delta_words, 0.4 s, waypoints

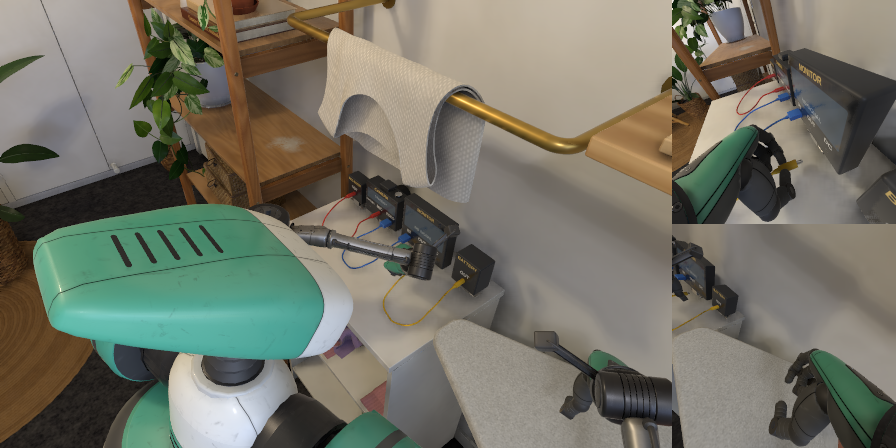R 358 666 361, -11 99 10, 67 0 74, 15, tips 17 25 106, 17 68 108, 7 43 74, -10 40 66, -21 39 59. L 181 832 788, 34 91 23, 58 -1 -82, 1, tips 18 -35 106, 19 -57 108, 6 -45 63, -11 -43 56, -22 -42 51. Base. Camera 868, -1 65 76, 100 2 0

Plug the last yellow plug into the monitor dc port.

R right 0 tipaway 0 close 1t500500500i499500500m500500499r500500500l501500500 L right 10 up 1 away 5 ccw 1 close 1t501494498i500505498m500500500r500500500l500501501 B500500500
